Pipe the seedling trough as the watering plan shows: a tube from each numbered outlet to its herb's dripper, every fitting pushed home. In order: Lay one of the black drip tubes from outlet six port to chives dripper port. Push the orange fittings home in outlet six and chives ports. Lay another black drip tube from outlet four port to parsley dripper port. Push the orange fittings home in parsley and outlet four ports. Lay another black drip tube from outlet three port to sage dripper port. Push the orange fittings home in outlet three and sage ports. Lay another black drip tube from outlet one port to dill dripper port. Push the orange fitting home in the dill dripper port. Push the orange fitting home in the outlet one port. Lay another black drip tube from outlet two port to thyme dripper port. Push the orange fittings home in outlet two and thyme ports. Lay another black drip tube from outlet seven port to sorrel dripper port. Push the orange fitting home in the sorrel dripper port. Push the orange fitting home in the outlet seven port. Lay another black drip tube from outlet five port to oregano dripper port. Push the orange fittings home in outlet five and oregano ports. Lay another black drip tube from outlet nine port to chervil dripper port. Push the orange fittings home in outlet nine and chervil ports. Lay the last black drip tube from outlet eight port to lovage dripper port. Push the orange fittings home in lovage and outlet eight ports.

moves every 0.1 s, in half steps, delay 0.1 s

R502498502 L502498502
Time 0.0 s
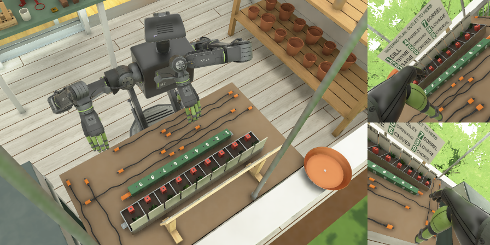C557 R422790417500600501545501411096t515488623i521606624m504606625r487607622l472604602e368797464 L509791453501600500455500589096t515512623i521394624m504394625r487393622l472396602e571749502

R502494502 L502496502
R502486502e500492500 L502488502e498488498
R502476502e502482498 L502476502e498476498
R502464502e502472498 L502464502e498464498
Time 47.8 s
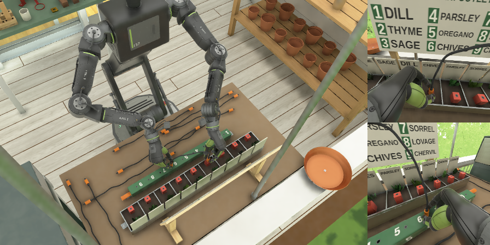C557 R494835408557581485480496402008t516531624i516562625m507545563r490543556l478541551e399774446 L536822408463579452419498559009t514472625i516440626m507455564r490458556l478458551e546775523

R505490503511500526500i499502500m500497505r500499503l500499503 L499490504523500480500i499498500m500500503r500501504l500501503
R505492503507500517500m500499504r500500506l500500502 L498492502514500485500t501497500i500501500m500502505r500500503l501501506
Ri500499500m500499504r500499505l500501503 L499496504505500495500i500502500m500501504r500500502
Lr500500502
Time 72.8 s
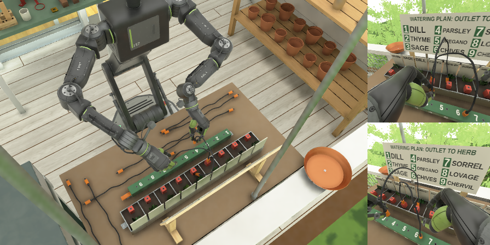C557 R491801399546582534559500420016t515525624i515568626m506544574r490540566l479539560e388750444 L521801425478582448409502541000t515464624i516443625m506455562r490457556l478458551e553763525

R397500525484512523500t500501500 L500390502e501446492
R399508525484512523500 L500392502e496446491
R399512525484512523500 L500392502e494446491
R398512523484512523500 L500392502e493444493
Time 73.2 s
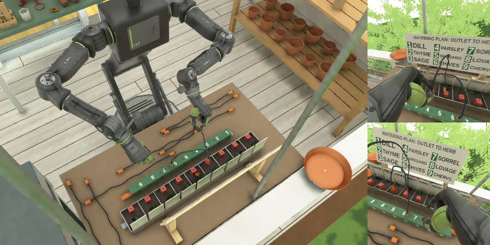C557 R471801402535591521553499415015t515526624i515568626m506544574r490540566l479539560e374745449 L521781425478582448409502541000t514464623i516443625m506455562r490457556l478458551e553754523

R396514523484512525500 L499394506e488442492
R398512523484512523500 L494398509e487442494
R399514525484512523500 L483418519507502495500
R398512523484512523500 L473436529514504487500
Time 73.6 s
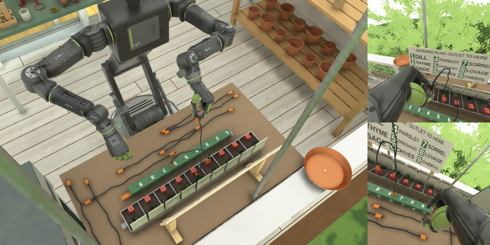C557 R444805407518598504543496410015t515526624i515568626m506544574r490540566l479539560e354747462 L519756426478583449409502541000t514464623i516443625m506455562r490457556l478458551e550738522

R398516523484512525500 L465460533521508482500
R398514523484514525500 L463474533525510479500t504477491
R400514522484512523500 L458484538526510477500
R408512521486510521500 L455488543528510477500e459450489
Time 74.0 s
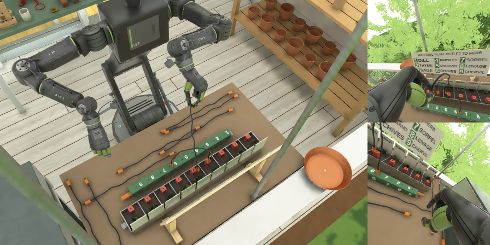C557 R421808411500600490535491407015t515526624i515568626m506544574r490540566l479539560e343752475 L512749434488593464412507548000t515464624i516443625m506455562r490457556l478458551e543729519

R448506514492506514500 L453488543528510477500e455434496
R485500505 L453488543527510479500e451432501
L455490543527510479500e448434503
L457490542529510479500e442436505
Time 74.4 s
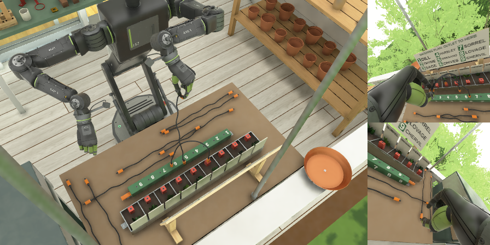C557 R411810412492599485533489406015t515526624i515568626m506544574r490540566l479539560e340753480 L503747443502598482417512555000t515464624i516443625m506455562r490457556l478458551e536719519

L455492543528510477500e436440506
L457496542526510477500e436452504
L462502539527510479500e443472498
L474512533527510479500
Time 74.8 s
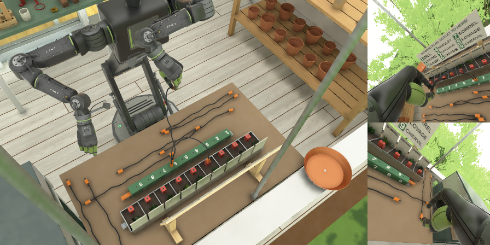C557 R411810412492599486533489406015t515526624i515568626m506544574r490540566l479539560e340753479 L493746453521598504425514565000t515464624i516443625m506455562r490457556l478458551e521705520

L485524529529510479500
L493534526529510479500
L500544522527510479500
L508552521526510477500
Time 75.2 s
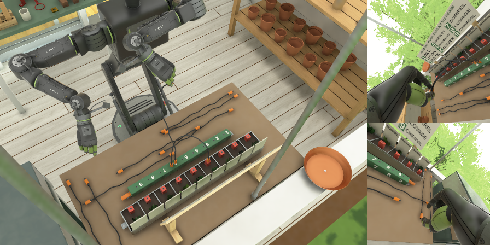C557 R411810412492599486533489406015t515526624i515568626m506544574r490540566l479539560e340753479 L491751459536591520431511572000t515464624i516443625m506455562r490457556l478458551e516706518

L513558518526510477500
L517560515527510479500e491544471
L517560515527510479500
L517564515527510479500
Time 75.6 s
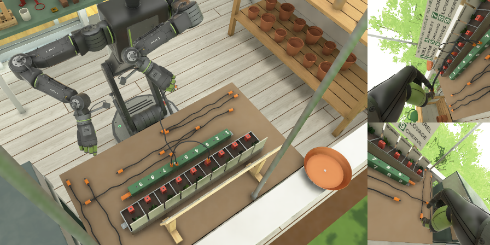C557 R411810412492599486533489406015t515526624i515568626m506544574r490540566l479539560e340753479 L495765463555576536439506579000t515464624i516443625m506455562r490457556l478458551e513715512

L518570519521508480500
L518576523516506485500
L520586529509504492500
L522594531e526560485
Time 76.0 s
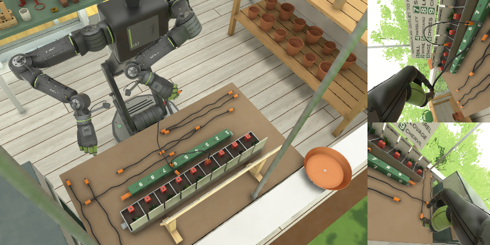C557 R411810412492599486533489406015t515526624i515568626m506544574r490540566l479539560e340753479 L499781467566561543444502583000t515464624i516443625m506455562r490457556l478458551e513724508

L522596533e530570486
L522598533e526572489
L520598533e523576492
L521598535e522574496
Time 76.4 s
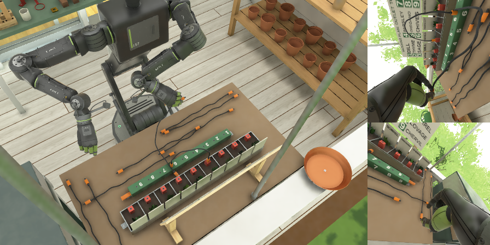C557 R411810412492599486533489406015t515526624i515568626m506544574r490540566l479539560e340753479 L504803473567561543445502583000t515464624i516443625m506455562r490457556l478458551e519740505

R501498504 L523596536e522578500
L528592540e528578507
L539582548e535568514
L551572556e549558524
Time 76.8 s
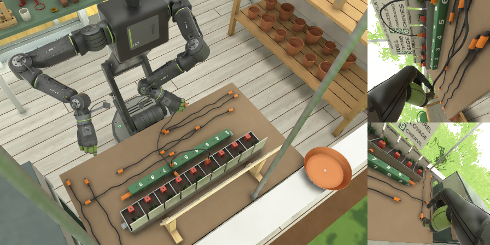C557 R411810412492599486533489406015t515526624i515568626m506544574r490540566l479539560e340753479 L509821480567561543445502583000t515464624i516443625m506455562r490457556l478458551e524752506

L561556564e561544532
L568548569
L569542569
L571536566
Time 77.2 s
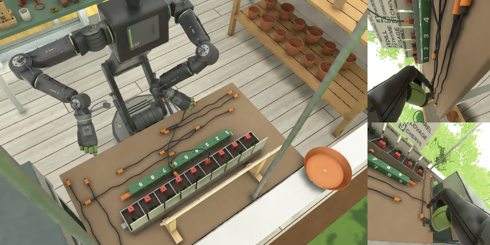C557 R411810412492599486533489406015t515526624i515568626m506544574r490540566l479539560e340753479 L524837494566562542445502583000t515464624i516443625m506455562r490457556l478458551e540764515

L579528565
L576520557e552490537
L545510533e528492521
Le509498506
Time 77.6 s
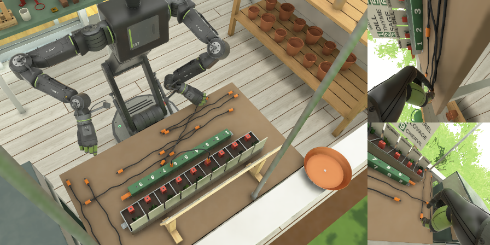C557 R411810412492599486533489406015t515526624i515568626m506544574r490540566l479539560e340753479 L540843507566561543445502583000t515464624i516443625m506455562r490457556l478458551e550763522

L498498502
hold
hold
hold
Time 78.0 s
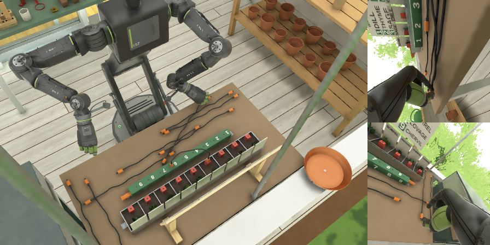C557 R411810412492599486533489406015t515526624i515568626m506544574r490540566l479539560e340753479 L540843507566561543445502583000t515464624i516443625m506455562r490457556l478458551e550763522

hold
R502496502
hold
hold
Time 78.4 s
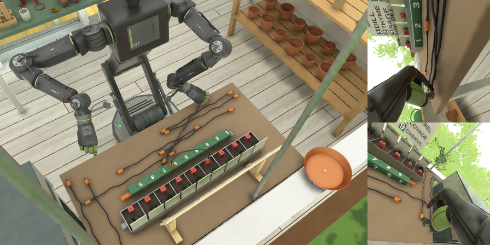C557 R411810412492599486533489406015t515526624i515568626m506544574r490540566l479539560e340753479 L540843507566561543445502583000t515464624i516443625m506455562r490457556l478458551e550763522

L498494500
L493472495
L486444488500500502500
L479422475495500507500e506444497
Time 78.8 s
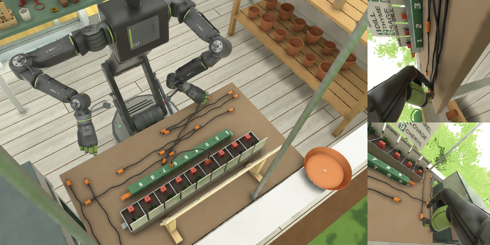C557 R411810412492599486533489406015t515526624i515568626m506544574r490540566l479539560e340753479 L539840506566561543445502583000t515464624i516443625m506455562r490457556l478458551e550762522

R500498502 L473412466490500514500e508432501
L472406460489500516500
L472404456489500516500
L472404456489500516500e499424506
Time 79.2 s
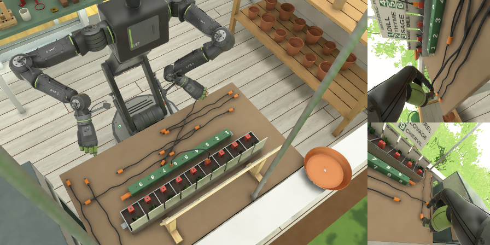C557 R411810412492599486533489406015t515526624i515568626m506544574r490540566l479539560e340753479 L533820498560571538445502583000t515464624i516443625m506455562r490457556l478458551e553745523

L472404456489500516500e491414506
L472404456489500516500e483410509
L472406456489498516500e484418513
L471406452489498516500e486438513
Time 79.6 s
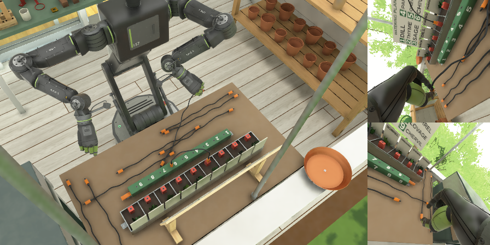C557 R411810412492599486533489406015t515526624i515568626m506544574r490540566l479539560e340753479 L527802489551579533445502583000t515464624i516443625m506455562r490457556l478458551e551731525

L471410450489500516500e488456510
L470414447489500516500e485466505
L467416443489500516500e479470498
L467418441488500514500
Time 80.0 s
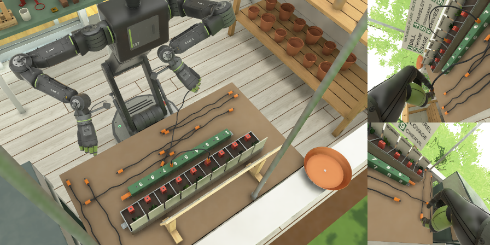C557 R411810412492599486533489406015t515526624i515568626m506544574r490540566l479539560e340753479 L519783477541588526444502583000t515464624i516443625m506455562r490457556l478458551e548720527

L467418443490500514500
L467418443490500514500
L467418443488500514500
L467420443488500514500
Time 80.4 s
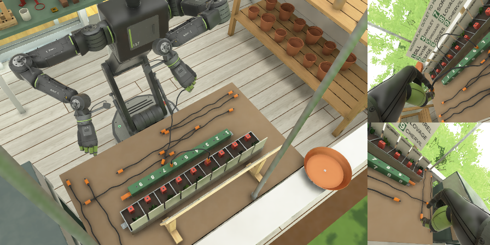C557 R411810412492599486533489406015t515526624i515568626m506544574r490540566l479539560e340753479 L511765463530593520444501583000t515464624i516443625m506455562r490457556l478458551e542714525

L466420445488500514500
L458424457490500512500e449476487
L449432475492500510500e445472490
L439448501e447464501
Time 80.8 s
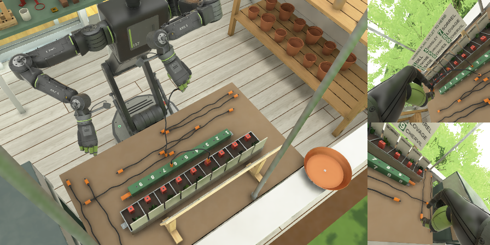C557 R411810412492599486533489406015t515526624i515568626m506544574r490540566l479539560e340753479 L500746450519597512444501583000t515464624i516443625m506455562r490457556l478458551e529708521

L437464524e452462507
L449480534498500500500e471474507
L466490537e487484508
L474494537e490480514
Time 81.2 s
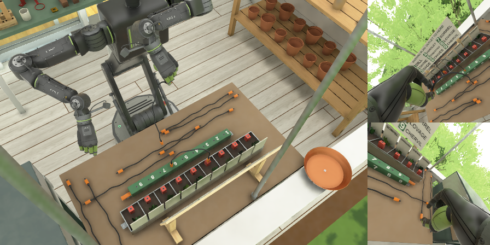C557 R411810412492599486533489406015t515526624i515568626m506544574r490540566l479539560e340753479 L488740454518598511444502583000t515464624i516443625m506455562r490457556l478458551e523703523

L478496537e487474519
L486498525e490482512
hold
hold
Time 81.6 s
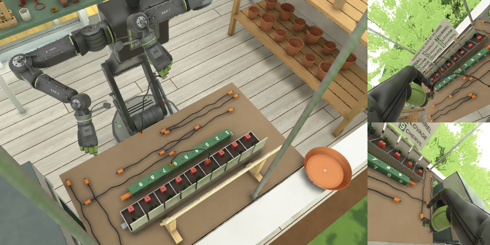C557 R411810412492599486533489406015t515526624i515568626m506544574r490540566l479539560e340753479 L484740460518598510443502582000t515464624i516443625m506455562r490457556l478458551e521698526

hold
hold
hold
hold
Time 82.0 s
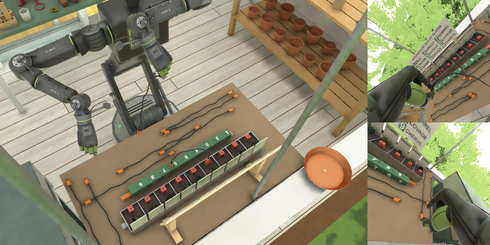C557 R411810412492599486533489406015t515526624i515568626m506544574r490540566l479539560e340753479 L484740460518598511443501582000t515464624i516443625m506455562r490457556l478458551e521698526

hold
hold
hold
hold
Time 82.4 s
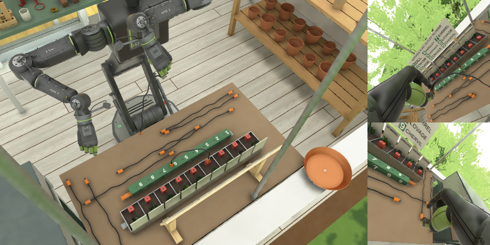C557 R411810412492599486533489406015t515526624i515568626m506544574r490540566l479539560e340753479 L484740460518598511443502582000t515464624i516443625m506455562r490457556l478458551e521698526

hold
hold
hold
hold
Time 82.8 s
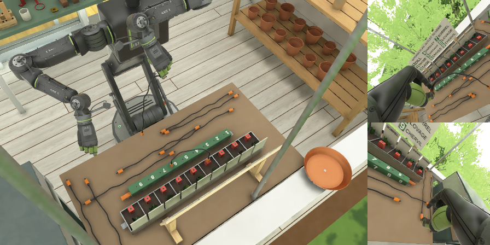C557 R411810412492599486533489406015t515526624i515568626m506544574r490540566l479539560e340753479 L484740460518598511443501582000t515464624i516443625m506455562r490457556l478458551e521698526

hold
hold
hold
hold
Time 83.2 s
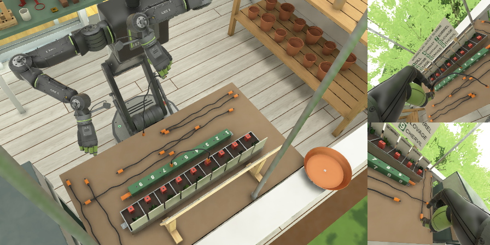C557 R411810412492599486533489406015t515526624i515568626m506544574r490540566l479539560e340753479 L484740460518598511443501582000t515464624i516443625m506455562r490457556l478458551e521698526

hold
hold
hold
hold
